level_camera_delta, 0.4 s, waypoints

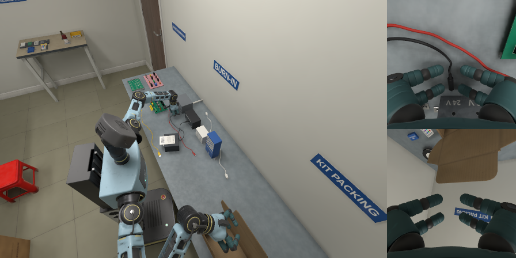R 177 753 104, 81 58 -9, 2 14 99, 25, tips 19 -20 109, 19 20 109, -19 20 109, -19 -20 109. L -153 1137 1087, 0 100 1, -46 -1 89, 23, tips 19 20 109, 19 -19 109, -19 -19 108, -19 19 108. Base. Camera 1146, 2 78 63, 100 -2 0

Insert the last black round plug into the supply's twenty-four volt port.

R500500500500500500501t500500499i500500500m500500500r500500500 L500496500500500500503t500501500i500497500m500498500r500502500 B500500500
